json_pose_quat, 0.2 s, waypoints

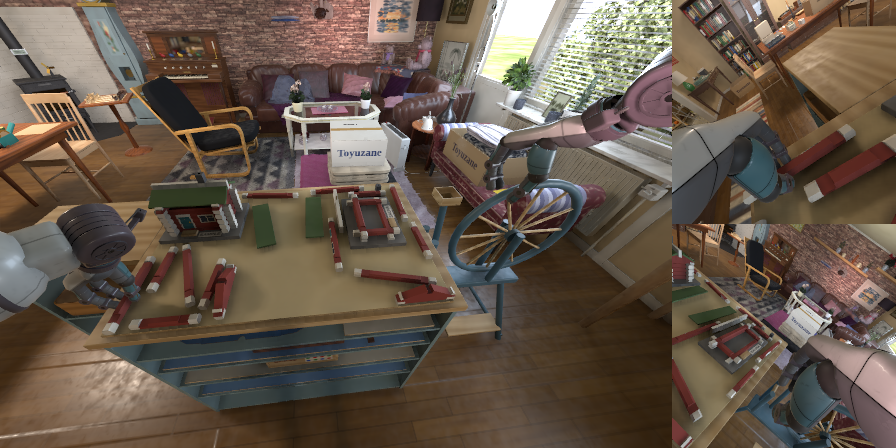R 600 -421 1133, 0 0 -100, 98 18 0, 30, tips 21 33 153, 29 83 154, 5 83 154. L 572 482 896, 0 -7 -100, 0 -100 7, 15, tips 22 -40 153, 30 -77 154, 6 -76 155. Base. Head -6 42. Camera 214 -9 1414, 74 -8 -67, -11 -99 0
{"right": {"position": [0.600, -0.421, 1.133], "rotation": [0.001, -0.642, -0.767, 0.001], "gripper": 0.030, "thumb": [0.021, 0.033, 0.153], "index": [0.029, 0.083, 0.154], "middle": [0.005, 0.083, 0.154]}, "left": {"position": [0.572, 0.482, 0.896], "rotation": [0.036, 0.999, 0.002, 0.000], "gripper": 0.015, "thumb": [0.022, -0.040, 0.153], "index": [0.030, -0.077, 0.154], "middle": [0.006, -0.076, 0.155]}, "base": [0.000, 0.000, 0.000], "head": [-0.106, 0.735]}

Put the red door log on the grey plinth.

{"right": {"position": [0.599, -0.421, 1.133], "thumb": [0.021, 0.032, 0.153], "index": [0.029, 0.082, 0.155]}, "left": {"position": [0.575, 0.474, 0.918], "rotation": [0.036, 0.999, -0.016, 0.000], "gripper": 0.000, "thumb": [0.023, -0.059, 0.147], "index": [0.029, -0.065, 0.151], "middle": [0.006, -0.069, 0.152]}}
